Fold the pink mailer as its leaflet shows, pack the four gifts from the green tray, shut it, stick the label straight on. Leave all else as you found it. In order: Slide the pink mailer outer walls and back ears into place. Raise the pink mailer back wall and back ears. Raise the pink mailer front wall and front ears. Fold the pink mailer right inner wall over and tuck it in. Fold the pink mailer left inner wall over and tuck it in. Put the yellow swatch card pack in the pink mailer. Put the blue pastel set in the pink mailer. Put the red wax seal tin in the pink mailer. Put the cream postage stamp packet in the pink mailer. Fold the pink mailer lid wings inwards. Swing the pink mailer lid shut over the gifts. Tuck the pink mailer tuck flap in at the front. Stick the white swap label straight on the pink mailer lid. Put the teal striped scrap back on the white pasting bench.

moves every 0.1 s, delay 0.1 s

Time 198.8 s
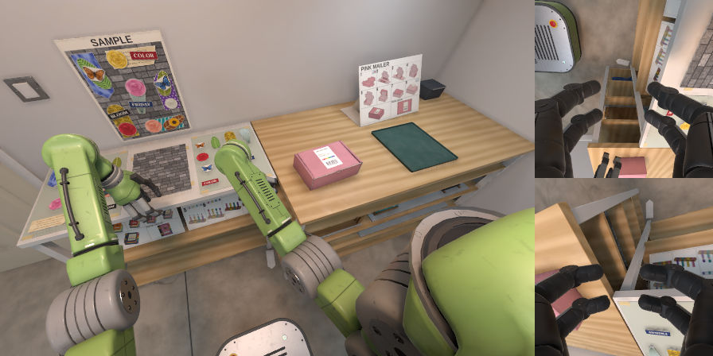C551 R495655357526594522404527499034t519473632i518523631m482523631r482477631e522615283 L412639336521597512464496593050t518533647i518467646m482467646r482533647e430603262 E481550

R501514500e499516501 L500514499e499514501
R500516500e499518501 L500516499e499517501
R500520499e499521501 L501520499e499521501
R501523499e500524501 L501523499e500524501
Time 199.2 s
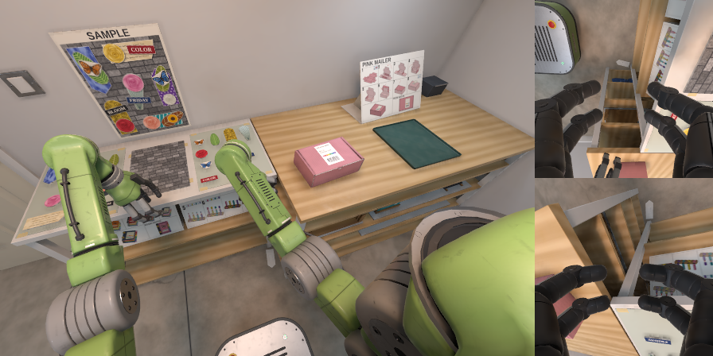C551 R495655357526594522404527499030t519477631i518523631m482523631r482477631e522617283 L412639336521597512464496593050t518533647i518467646m482467646r482533647e430604262 E481550

R501526499e500526500 L501526499e500526501
R501528499e500526500 L501528499e500527501
R501526499e500524500 L501526499e500526501
R501523499e500523501 L500523499e499524501
